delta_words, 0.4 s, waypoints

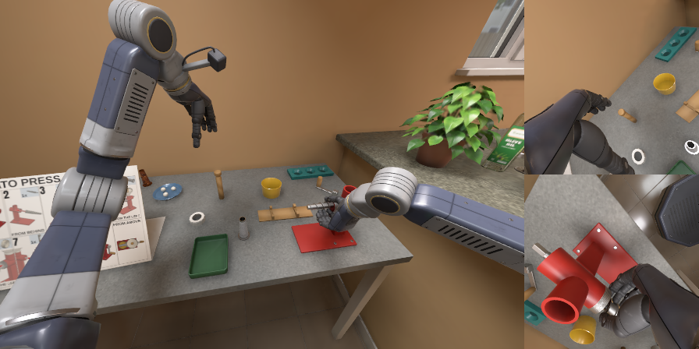R 205 375 404, -26 35 90, 11 94 -33, 24, tips 15 27 124, 21 67 126, 3 66 126, -12 62 122, -28 62 109. L -154 165 458, 0 100 0, -11 0 -99, 96, tips 15 12 123, 21 -106 124, 4 -106 125, -13 -107 122, -28 -104 102. Base. Camera 528, 0 54 84, 100 0 0

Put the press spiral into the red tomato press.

R right 0 tipaway 0 open 20t500491500i500511499m500510500r500513499l500515500 L right 0 tipaway 0 B500500500
